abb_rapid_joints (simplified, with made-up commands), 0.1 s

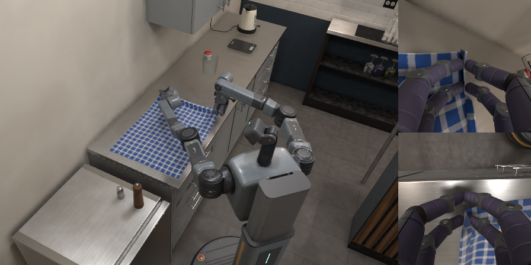R joints 86 23 -82 66 84 -93 -93, 790 -125 959, 1 2 -100, -71 71 0, 0, tips 22 -8 174, 22 7 175, -22 9 175, -22 -10 175. L joints 78 2 -76 2 -90 15 -56, 1068 154 958, 90 -7 -44, 28 -68 68, 0, tips 22 8 173, 22 -10 176, -22 -9 176, -22 10 175. Torso joints 608. Camera -801 677 2449, 67 -28 -69, -33 -94 7
T_ROB_R: MoveAbsJ [85.6,22.7,-81.9,65.6,83.8,-93.0,-92.6], v10, fine, tool0;
T_ROB_R: g_MoveTo 0.0;
T_ROB_R: Set_thumb [22.1,-8.3,174.4];
T_ROB_R: Set_index [22.1,7.2,174.5];
T_ROB_R: Set_middle [-22.1,9.5,175.3];
T_ROB_R: Set_ring [-22.1,-9.7,175.2];
T_ROB_L: MoveAbsJ [77.9,1.7,-76.1,2.4,-90.3,14.9,-55.7], v10, fine, tool0;
T_ROB_L: g_MoveTo 0.0;
T_ROB_L: Set_thumb [21.6,8.2,173.4];
T_ROB_L: Set_index [22.1,-10.5,176.5];
T_ROB_L: Set_middle [-22.1,-9.2,175.6];
T_ROB_L: Set_ring [-22.1,10.1,175.4];
Set_torso [608.0];

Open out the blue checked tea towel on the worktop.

T_ROB_R: g_MoveTo 28.6;
T_ROB_R: Set_thumb [22.1,-23.8,175.7];
T_ROB_R: Set_index [22.1,24.1,176.3];
T_ROB_R: Set_middle [-22.1,27.5,175.3];
T_ROB_R: Set_ring [-22.1,-27.7,175.2];
T_ROB_L: g_MoveTo 33.7;
T_ROB_L: Set_thumb [22.6,28.2,176.4];
T_ROB_L: Set_index [22.1,-27.5,175.4];
T_ROB_L: Set_middle [-22.1,-27.2,175.5];
T_ROB_L: Set_ring [-22.1,27.1,175.4];
